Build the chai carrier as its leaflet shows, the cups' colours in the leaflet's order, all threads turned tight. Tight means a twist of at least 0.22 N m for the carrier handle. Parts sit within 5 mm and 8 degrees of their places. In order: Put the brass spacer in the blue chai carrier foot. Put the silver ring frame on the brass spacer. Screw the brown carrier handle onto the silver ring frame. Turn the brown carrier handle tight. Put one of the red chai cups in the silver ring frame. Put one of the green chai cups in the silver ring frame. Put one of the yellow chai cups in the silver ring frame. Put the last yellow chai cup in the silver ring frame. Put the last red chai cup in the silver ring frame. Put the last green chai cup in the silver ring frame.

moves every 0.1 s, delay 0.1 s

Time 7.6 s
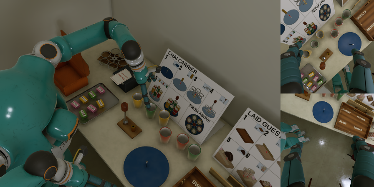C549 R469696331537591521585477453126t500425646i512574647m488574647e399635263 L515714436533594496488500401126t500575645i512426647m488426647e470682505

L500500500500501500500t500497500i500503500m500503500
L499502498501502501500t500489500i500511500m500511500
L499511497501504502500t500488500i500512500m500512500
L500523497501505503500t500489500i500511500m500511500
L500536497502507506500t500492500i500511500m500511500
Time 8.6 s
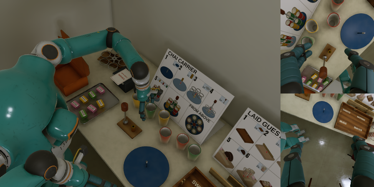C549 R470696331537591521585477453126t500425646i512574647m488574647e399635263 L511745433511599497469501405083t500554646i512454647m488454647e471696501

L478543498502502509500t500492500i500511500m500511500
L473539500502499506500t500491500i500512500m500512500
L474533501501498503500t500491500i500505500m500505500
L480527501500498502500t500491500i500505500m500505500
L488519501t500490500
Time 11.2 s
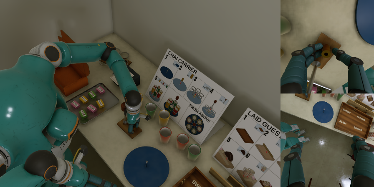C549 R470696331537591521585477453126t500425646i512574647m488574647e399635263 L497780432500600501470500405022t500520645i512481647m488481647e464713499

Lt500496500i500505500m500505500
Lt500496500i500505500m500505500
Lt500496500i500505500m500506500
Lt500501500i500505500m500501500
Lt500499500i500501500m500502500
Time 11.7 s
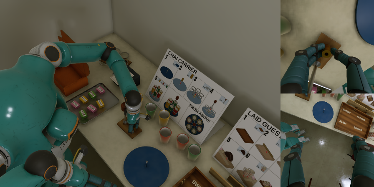C549 R470696331537591521585477453126t500425646i512574647m488574647e399635263 L497780432500600501470500405014t500516646i512486647m488485647e464713499

Lt500493497i500504498m500506497
Lt500487495i500508496m500510496
L500500500
L500496500
L500490500
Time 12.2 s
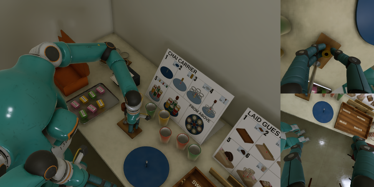C549 R470696331537591521585477453126t500425646i512574647m488574647e399635263 L497779432500600501470500405011t500515645i512488646m488486647e464713499

L500486499
L501484497
L502484490500501501500t500487495i500508497m500511496
L504485481500503500500t500486494i500510496m500512495
L507486469500504500500t500485494i500511496m500513495
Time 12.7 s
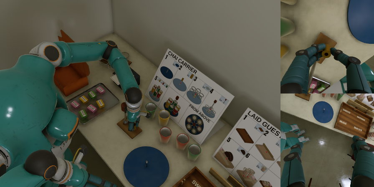C549 R469695331537591521585477453126t500425646i512574647m488574647e399635263 L498772429499600500469500405011t500515645i512488646m488486647e466710499

L509487459500505500500
L511487453500505500500
L513487451500505500500
L515487451499506500500
L515488452499506500500
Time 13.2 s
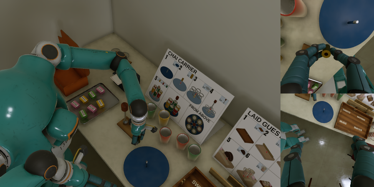C549 R470696331537591521585477453126t500425646i512574647m488574647e399635263 L505764403499600500459500409010t500514645i512488646m488486647e481710474

L514489457500505500500
L513489463500504500500e510495462
L511490471499504499500
L508493478
L505501487500501500500
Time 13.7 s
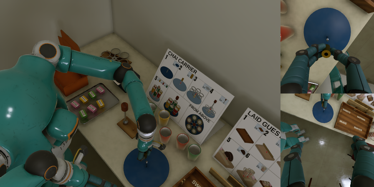C549 R470696331537591521585477453126t500425646i512574647m488574647e399635263 L511758385500600500452500412010t500514645i512488646m488486647e486707457

L503509494500501500500
L501511498
L500510499
L500507500
hold
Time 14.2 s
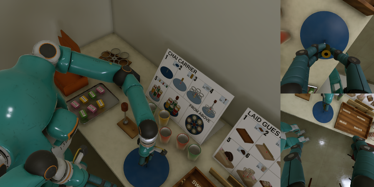C549 R470696331537591521585477453126t500425646i512574647m488574647e399635263 L512763382499600500451500413010t500514645i512488646m488486647e486708453

hold
hold
L501495503501500499500
L502492505
L502497504501500499500
L501504503
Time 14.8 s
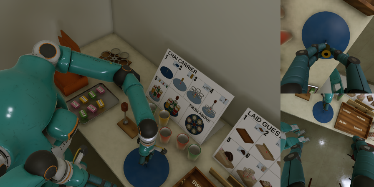C549 R470695331537591521585477453126t500425646i512574647m488574647e399635262 L512761383501600501451501413010t500514645i512488646m488486647e486707454

L501504501501500500500
hold
hold
hold
L499503500500500499500
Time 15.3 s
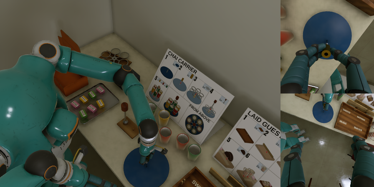C549 R470696331537591521585477453126t500425646i512574647m488574647e399635263 L513762384501600502451502413010t500514645i512488646m488486647e486707454

L499507500
L500510501500500499500
L500510500
L500508500
L500506500
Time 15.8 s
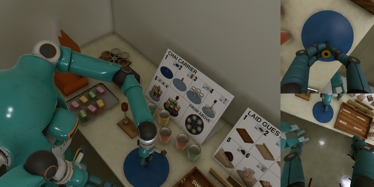C549 R470696331537591521585477453126t500425646i512574647m488574647e399635262 L512767384502600502451503413010t500514645i512488646m488486647e486709454

hold
hold
hold
L500504500
L500509500
L499516500
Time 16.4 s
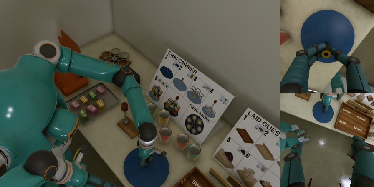C549 R470695331537591521585477453126t500425646i512574647m488574647e399635263 L512769384502600502451503413010t500514645i512488646m488486647e485710454

L500520500
L500519500
L500516500
L500512500
L500508500
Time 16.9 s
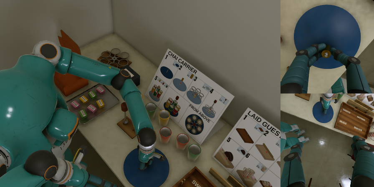C549 R470696331537591521585477453126t500425646i512574647m488574647e399635263 L512779384502600502451503413010t500514645i512488646m488486647e483714452

L500504500
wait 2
Lt500492497i500506498m500507498
Lt500501500i500501500m500501500
L500500501t500502500i500498500m500498500
L500499501t500503500i500497500m500497500
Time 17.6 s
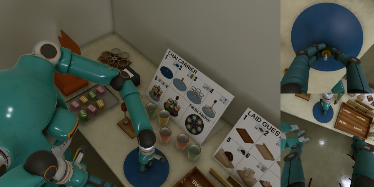C549 R470696331537591521585477453126t500425646i512574647m488574647e399635263 L512780384502600502451503413012t500516645i512488647m488486647e483714452

L500496500t500503500i500496500m500496500
L499492501t500507500i500490500m500492500
L496489505500498498500t500515500i500482500m500485500
L493489511501497497500t500522500i500477500m500478500e498501514
L491489520501495496500t500526500i500473500m500474500
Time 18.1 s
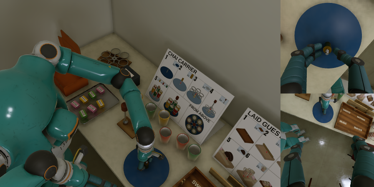C549 R470696331537591521585477453126t500425646i512574647m488574647e399635262 L511776386504600502453504412035t500527646i512475647m488475647e483713454

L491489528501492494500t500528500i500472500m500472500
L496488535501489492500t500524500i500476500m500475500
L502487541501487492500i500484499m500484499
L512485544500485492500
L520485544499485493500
